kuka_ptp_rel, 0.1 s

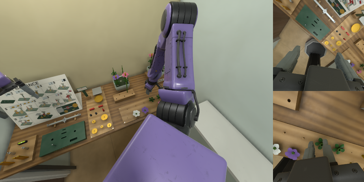R joints 151 37 -43 121 11 -12 -55, 290 -517 93, 9 -1 -100, -7 -100 0, 24. L joints 141 -7 29 62 16 -96 58, 565 37 405, 0 0 -100, 0 -100 0, 94. Torso joints 830. Base. Head -55 52. Camera 93 -62 730, 35 -50 -79, -82 -57 0

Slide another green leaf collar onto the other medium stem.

R: PTP_REL {A1 -0.05, A2 2.20, A3 -0.69, A4 -0.11, A5 -1.25, A6 1.71, A7 -1.47}
